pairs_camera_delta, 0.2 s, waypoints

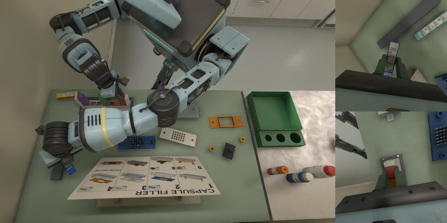R -211 -68 783, 21 39 90, 3 91 -40, 19. L -381 182 643, -37 53 77, 68 -41 61, 26. Base. Camera 799, 6 -41 -91

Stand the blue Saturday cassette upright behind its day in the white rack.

R: position x=+0 y=+0 z=+0 grip=+15 | L: position x=+9 y=-7 z=-6 rotation rx=-7.2 ry=+9.6 rz=+13.4 grip=-5 | base forward=+0 left=+0 turn_left=+0.0
